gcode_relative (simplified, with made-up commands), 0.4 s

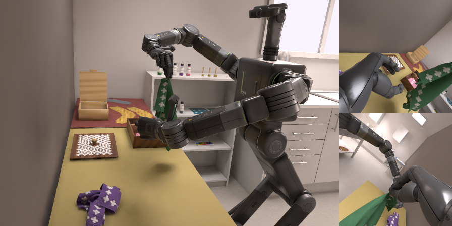R 454 -8 416, -9 50 -86, -18 85 50, 0, tips 13 43 124, 22 48 125, 7 53 127, -10 43 56, -22 42 51. L 543 147 266, -36 -89 -26, -93 37 1, 34, tips 15 -22 124, 24 -71 125, 6 -71 125, -10 -40 66, -21 -39 59. Base. Camera 747 1091 587, -26 -92 -28, -97 25 7

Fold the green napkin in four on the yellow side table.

T1 G91 G1 X-15.1 Y0.9 Z-7.2 A-8.2 B-1.5 C13.8 S0.0
T2 G91 G1 X12.5 Y-8.0 Z2.7 A-0.3 B0.0 C-8.5 S34.0
